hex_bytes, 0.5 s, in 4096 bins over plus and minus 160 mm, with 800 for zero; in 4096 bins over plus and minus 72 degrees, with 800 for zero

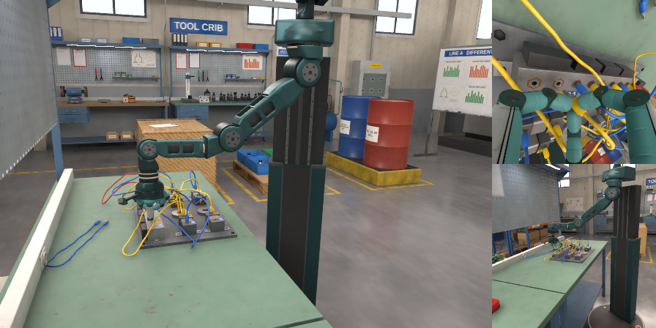R -312 471 1204, -10 84 54, -15 -55 82, 10, tips 0 -11 135, 12 7 136, -13 7 136. Base. Camera 1414, 1 24 97, 100 -2 0

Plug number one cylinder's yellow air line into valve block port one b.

7FD7828AF7FF7F47F9FFF8008247E080D7E780C7F37ED80D800800800
